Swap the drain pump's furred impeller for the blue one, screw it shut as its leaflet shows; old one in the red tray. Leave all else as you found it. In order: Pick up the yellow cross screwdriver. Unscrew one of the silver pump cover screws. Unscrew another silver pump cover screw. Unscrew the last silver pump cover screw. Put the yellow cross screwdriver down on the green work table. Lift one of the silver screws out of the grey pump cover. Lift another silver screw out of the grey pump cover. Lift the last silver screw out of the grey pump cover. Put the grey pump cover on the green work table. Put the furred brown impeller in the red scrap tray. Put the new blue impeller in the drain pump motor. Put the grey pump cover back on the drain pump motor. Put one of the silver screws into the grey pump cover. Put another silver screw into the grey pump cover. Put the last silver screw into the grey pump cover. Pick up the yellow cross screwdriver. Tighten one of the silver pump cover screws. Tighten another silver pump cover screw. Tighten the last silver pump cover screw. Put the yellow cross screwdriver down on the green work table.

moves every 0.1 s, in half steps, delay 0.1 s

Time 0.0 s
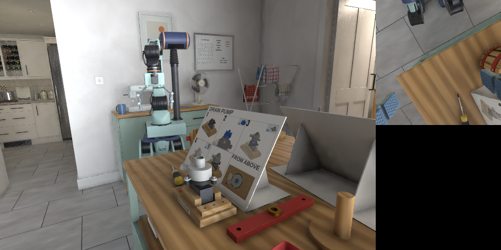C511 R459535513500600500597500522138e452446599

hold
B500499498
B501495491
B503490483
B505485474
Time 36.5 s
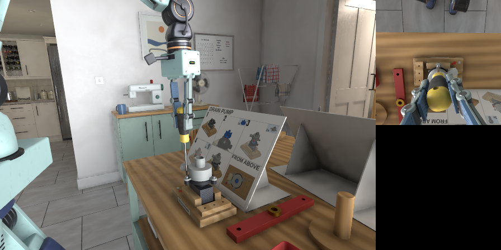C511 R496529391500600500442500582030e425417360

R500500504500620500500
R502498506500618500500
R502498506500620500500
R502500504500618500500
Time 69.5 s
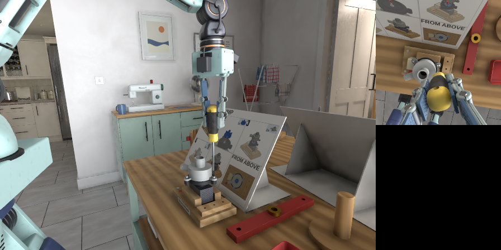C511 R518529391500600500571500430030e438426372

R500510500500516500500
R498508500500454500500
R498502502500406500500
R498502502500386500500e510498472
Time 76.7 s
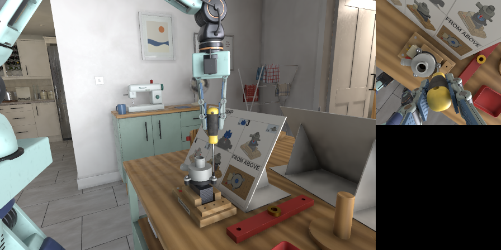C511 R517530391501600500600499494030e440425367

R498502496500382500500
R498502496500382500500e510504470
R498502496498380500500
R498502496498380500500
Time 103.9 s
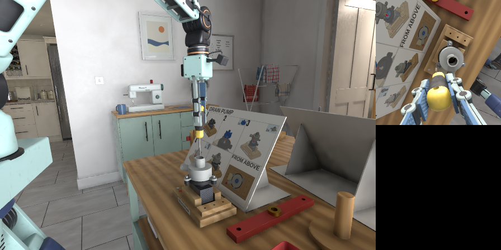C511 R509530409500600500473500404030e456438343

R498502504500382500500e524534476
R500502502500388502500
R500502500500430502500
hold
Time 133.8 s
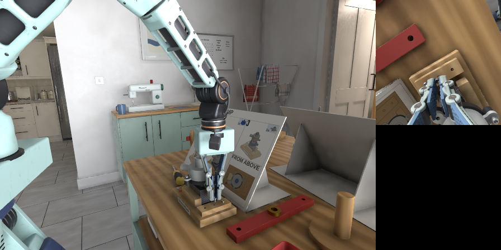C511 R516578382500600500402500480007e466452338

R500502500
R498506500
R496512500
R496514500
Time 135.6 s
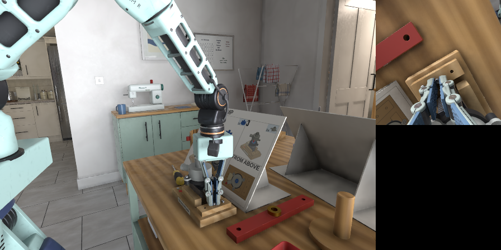C511 R515582382500600500402500480010e467453339

hold
hold
hold
R500462500e486480490
R500420500e470458484
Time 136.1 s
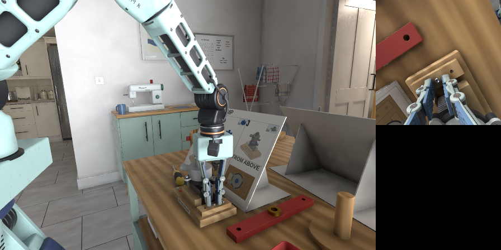C511 R515582382500600500402500480017e467453339

R500394500e460446486
R498392502500498500500e456448488
R492394504500484500500
R482406508500464502500
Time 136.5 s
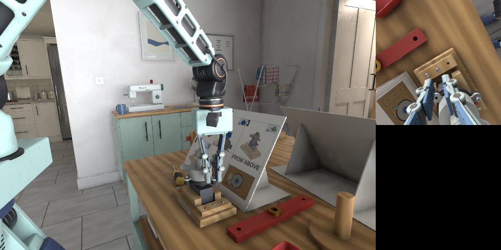C511 R515562382501600500402501480018e459443336

R472438512500434502500
R464472516500408502500
R460494518500398502500
R460500520500396502500e504514470
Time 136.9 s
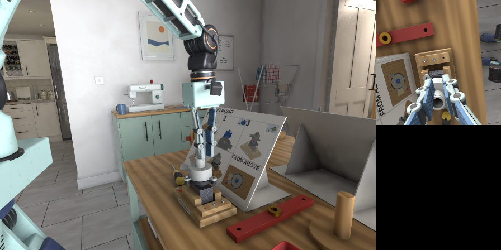C511 R510548385501600500421501438018e452437332

R460502518500394502500
R462502516500396502500
R462506516500396502500
R464516516500400502500
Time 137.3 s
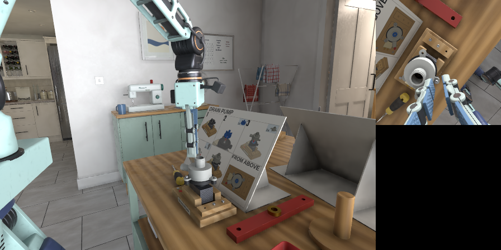C511 R501548389500600500487500401018e453439327

R476544510500428500500e526536484
R486566508500456500500
R494550504500480502500
R498516502
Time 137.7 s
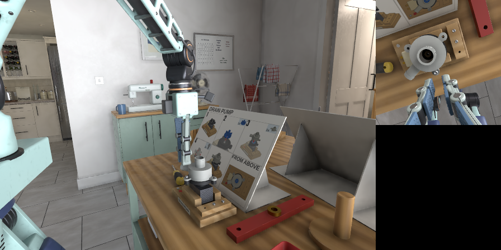C511 R495556391500600500542499409018e458446324

hold
hold
R502524500
R504544502500500498500
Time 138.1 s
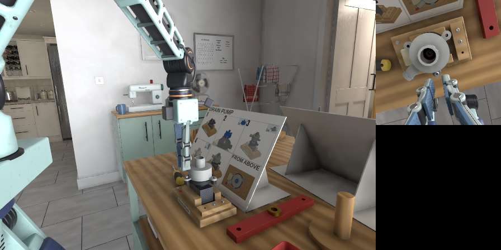C511 R495558392500600500544500410018e459447324

R502542502
R500526500
R500510500
hold
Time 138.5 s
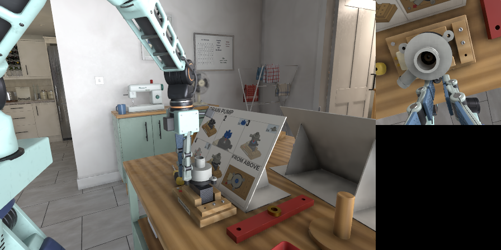C511 R495566392500600500544499410018e462451325

hold
hold
R500500500500500500483
hold
hold
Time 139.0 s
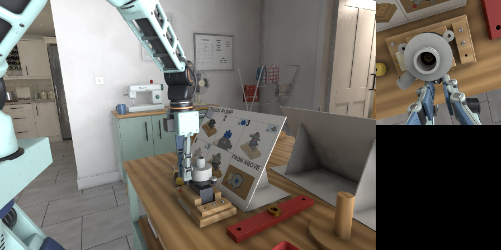C511 R495566392500600500544500410014e462451326

hold
hold
hold
hold
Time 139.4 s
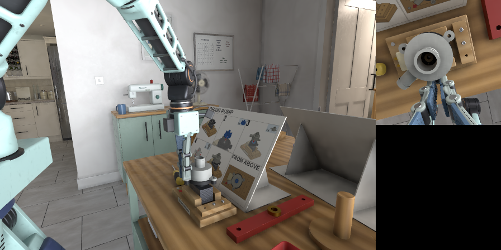C511 R495567392500600500544500410008e462451326

hold
R500474498
R504448494500498500500
R520440472500490500500
R543454448500482502500
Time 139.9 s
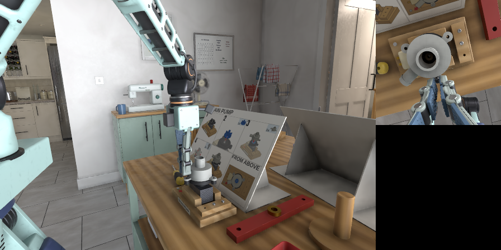C511 R496561391501600500545499411008e460448325

R555490433500478502500e497526450
R553532435500478502500
R534574458500486500500
R514598484500494498500
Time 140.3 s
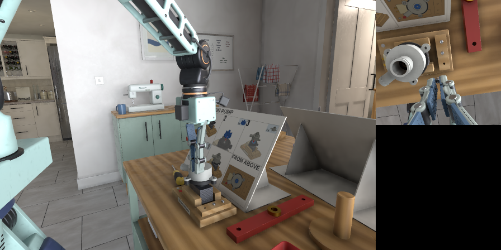C511 R506558379500600500558500418008e458452316

R502590498
R500568500
R498538500
hold
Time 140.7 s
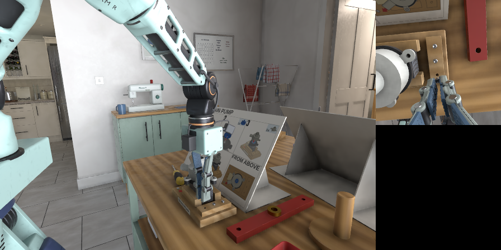C511 R508576377500600500560500420008e464461316

hold
hold
R500506500
R500512500
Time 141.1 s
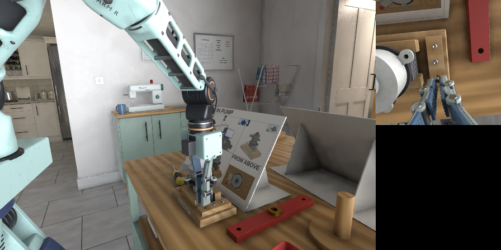C511 R507578377501600500560500420008e464462316

R500514500
R500512500
hold
hold
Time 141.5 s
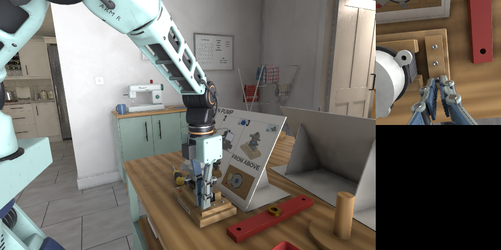C511 R507580377500600500560500420008e465463317

hold
R500506500
R500510500e504512498
hold
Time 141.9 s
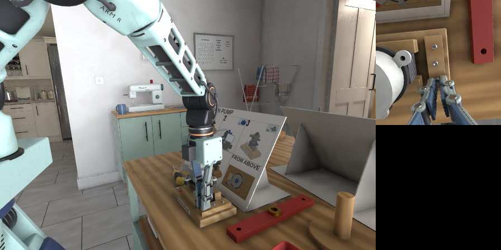C511 R507581377500600500560500420008e466463317

R500502498
hold
hold
R500500500500500500510
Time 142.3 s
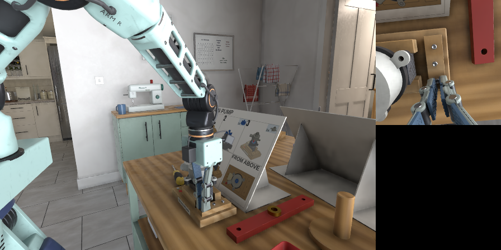C511 R507582377501600500560500420008e466465316

R500500500500500500509
hold
hold
hold
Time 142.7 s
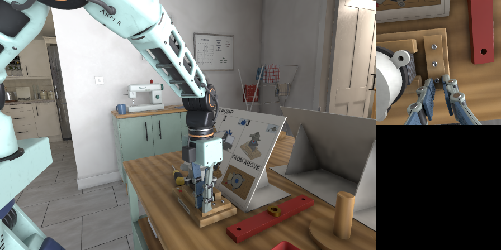C511 R507582377501600500560500420017e466465316

hold
R500470502
R500436502
R500408500
R498398500500504502500e468452492
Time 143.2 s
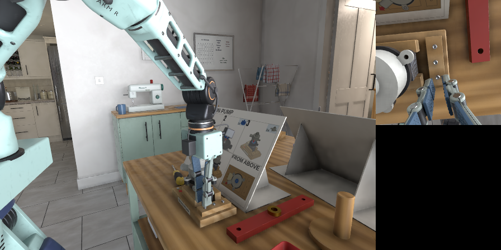C511 R508575377501600500560500420017e464460316

R500400506500524502500e468452500
R500416510500548502540e472450514
R500444514500576500540e480456526
R500470516500594500540
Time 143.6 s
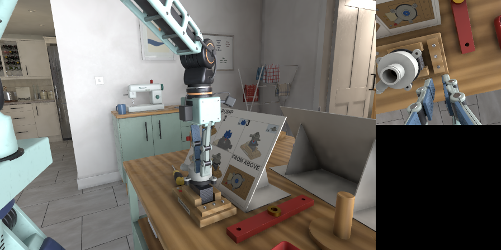C511 R507555378500600500544500410020e456449316

R500484518500604500540
R500490518500604500540
R500494518500606500537
R500496518500604500500
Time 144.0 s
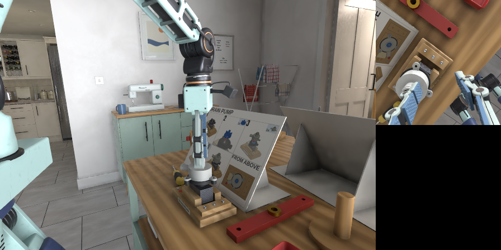C511 R507550381500600500472500404072e454441324

R500498518500602500500e494478540
R500498518500602500500e494482538
R500498516498604500500e492482540
R500498518498604500500
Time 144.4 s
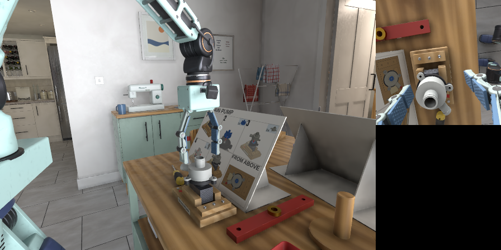C511 R507550385500600500413500451095e452436333

R498500518500604498500
R498500518500602498500
R498498518500604500500
R500498518500604500500
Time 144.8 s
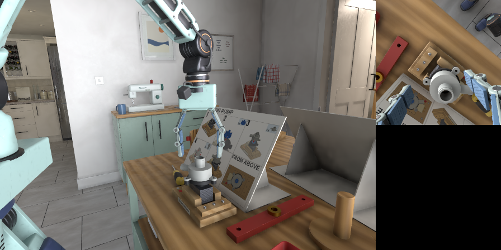C511 R507550389500600500404500526095e450432343

R500500516500602500500
R500500516500602500500e492492532
R500500518500602500500e492494530
R500500518500604498500e490494534
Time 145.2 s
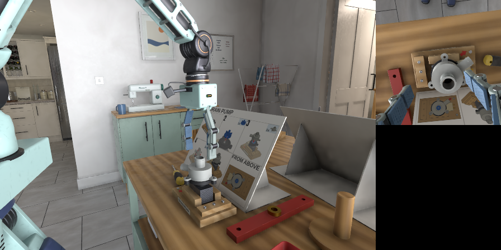C511 R507550392500600500450500587095e448430351

R498498518500604498500e490492536
R498498518500600500500
R500500514500590500500
R500500512500568500500
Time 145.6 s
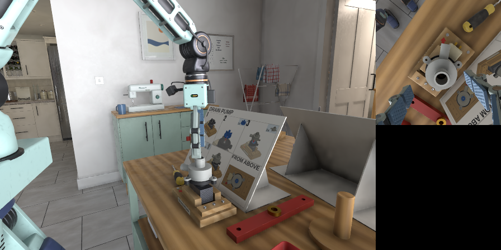C511 R507549396500600500526500597095e446428359

R500498506500540500500
hold
hold
R502526498
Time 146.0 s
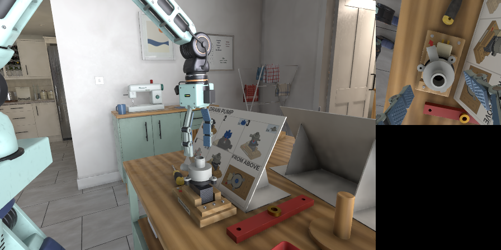C511 R507549397500600500556500583095e445428362

R504550496500500500500
R504556496
R502548498
R500540500
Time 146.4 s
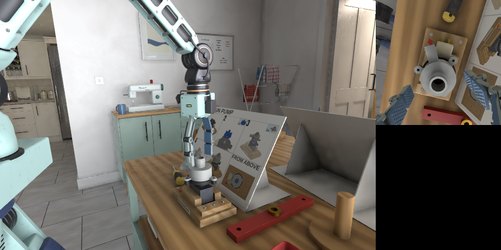C511 R508557397500600500556500583095e449432363

R500534500
R500522500
hold
hold
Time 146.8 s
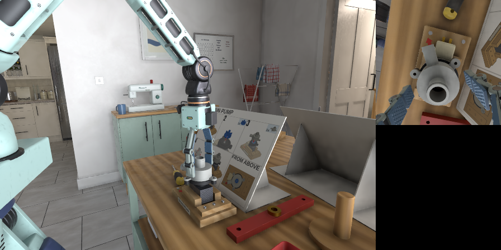C511 R508565397500600500556500583095e452435365

hold
R500500500500500500460
R500500500500500500460
R500500500500500500460
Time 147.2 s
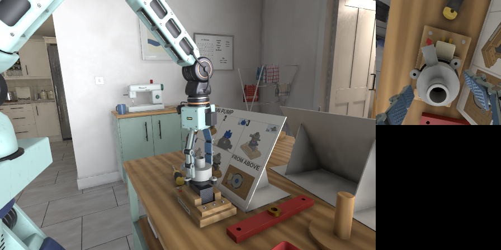C511 R507565397500600500556500583090e452435365

R500500500500500500460
R500500500500500500460
R500500500500500500490
R500500500500500500490
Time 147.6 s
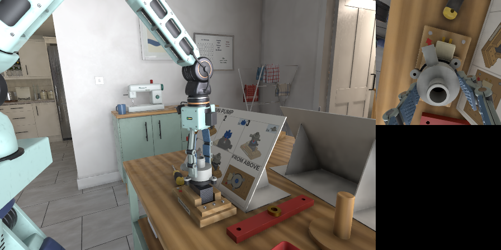C511 R507565397500600500556500583069e452435365

R500500500500500500490
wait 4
R500462500
R494426506
R470424530
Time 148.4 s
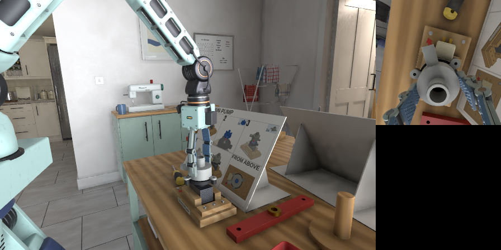C511 R508562397500600500556500583069e451433364

R445452555e458470512
R429476573e464478522
R421492579
R421500581
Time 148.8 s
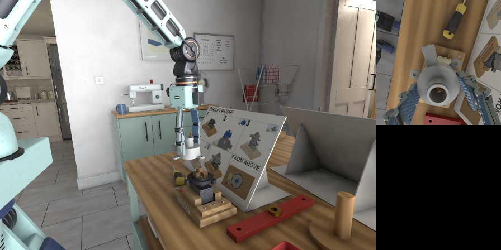C511 R498550407500600500556500583069e442426366

R419500581
R419500579
R421500581
R421504579
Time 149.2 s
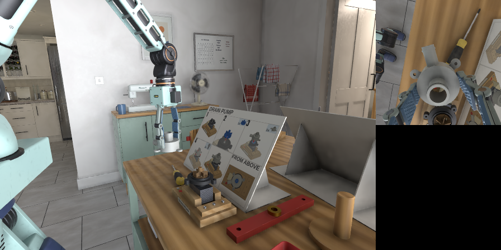C511 R480550425500600500556500583069e435424375

R425516573
R447550553
R474586530
R492606510e540550544
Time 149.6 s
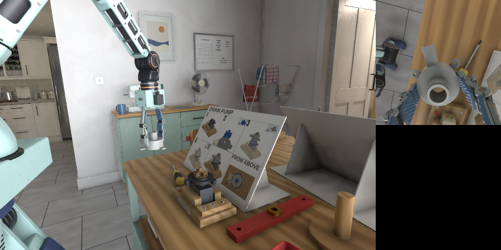C511 R466555440500600499556500583069e433427384

R498612502e542556544
R500604500e536554544
R502592500e528550542
R502558498500500498500e516532526
